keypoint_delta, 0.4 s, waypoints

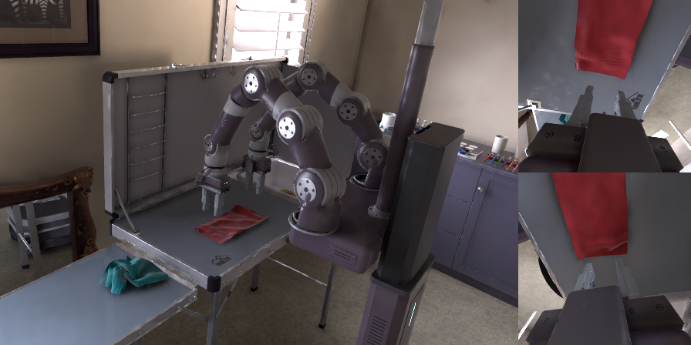R 56 685 1536, 0 100 0, -81 0 58, 39. L -78 679 1327, 0 100 -1, 82 -1 -58, 39. Base. Camera 1580, 4 37 93, 99 -11 0

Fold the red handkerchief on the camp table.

R456534481481499513517499487 L492549541485500513514500492 B500500500
